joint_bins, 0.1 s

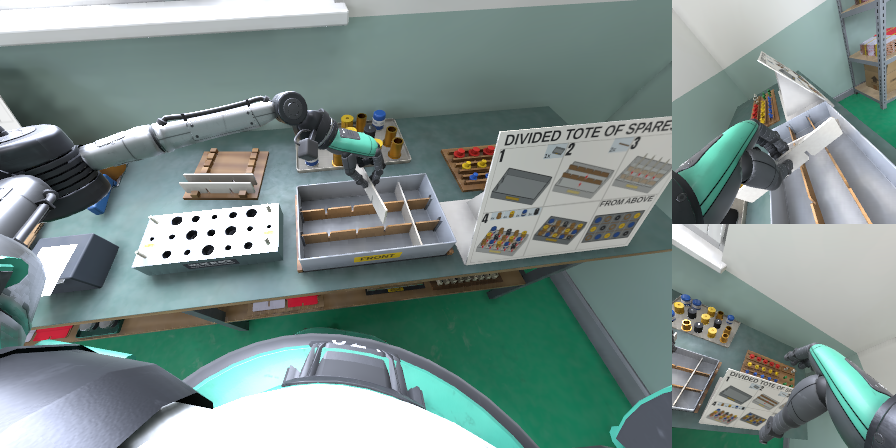R joints 10 124 32 102 117 -79 28, 418 -310 527, 0 0 -100, 100 0 0, 96, tips 15 -12 123, 21 106 124, 4 106 125, -13 107 122, -28 104 102. L joints 74 44 -80 101 102 -44 -25, 461 -4 138, -9 -25 -97, -31 93 -21, 0, tips 17 -44 122, 21 -58 124, 4 -57 124, -10 -40 66, -21 -39 60. Torso joints 281. Base. Head 8 53. Camera 109 11 521, 52 9 -85, 14 -99 -1

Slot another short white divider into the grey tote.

128 128 128 128 128 128 128 255 128 128 128 128 128 128 128 128 128 128 128 128 128 128 128 129 122 125 123 134 128 120 0 128 128 128 128 128 128 128 128 128 128 128 128 128 128 128 128 128 128 128 128 128
